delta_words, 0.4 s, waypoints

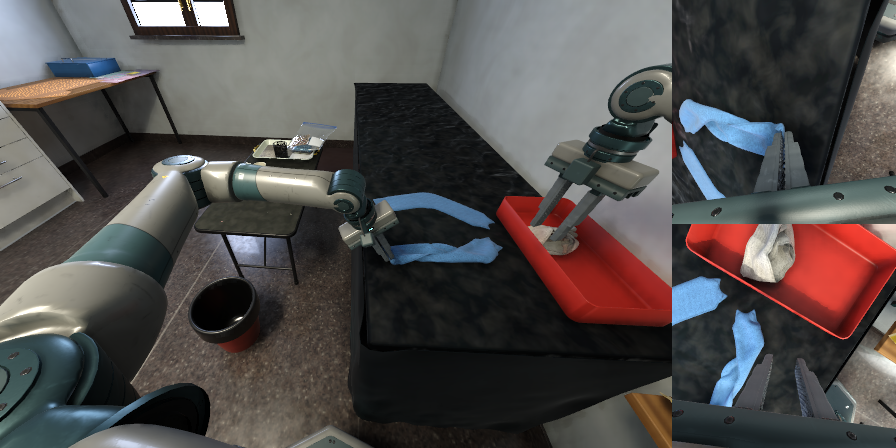R 452 348 381, 0 100 0, 31 0 -95, 36. L 139 500 440, 46 88 13, -85 48 -23, 4. Base. Head 23 41. Camera 529, 0 66 75, 100 0 0

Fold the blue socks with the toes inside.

R right 30 near 39 cw 4 L right 34 down 1 near 15 cw 4 open 2 B504495532
